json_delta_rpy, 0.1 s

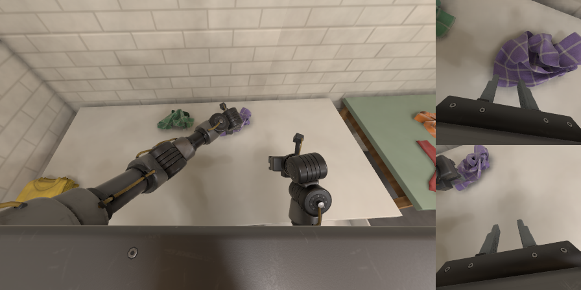R 411 -231 961, 53 0 -85, 0 -100 0, 38. L 657 -42 851, 46 6 -88, 13 -99 0, 40. Base. Head 0 57. Camera 120 0 1527, 54 0 -84, 0 -100 0

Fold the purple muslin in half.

{"left": {"position": {"x": 1.7, "y": -0.2, "z": -3.9}, "rotation": {"roll": 0.0, "pitch": -0.1, "yaw": 0.7}}}
